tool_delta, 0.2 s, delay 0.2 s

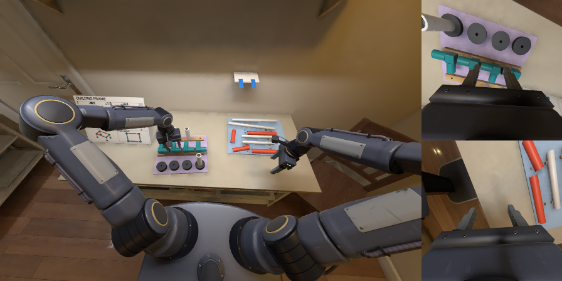R 299 609 301, -24 97 1, 30 6 95, 73. L -205 644 423, 0 100 0, -98 0 -22, 55. Base. Camera 779, 0 81 59, 100 0 0

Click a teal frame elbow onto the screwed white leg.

R418504448494481515500 L473541507500499467504
